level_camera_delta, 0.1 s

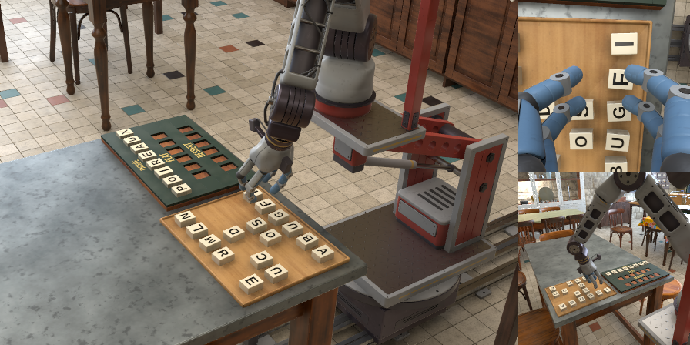R 36 856 1346, -22 94 28, 79 0 62, 42, tips 18 -29 147, 18 29 147, -18 29 147, -18 -29 146. Base. Camera 936, 2 52 85, 100 -4 0

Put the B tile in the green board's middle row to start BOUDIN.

R545500459500499499500t500500500i500500500m500499500r500500500 B500500500
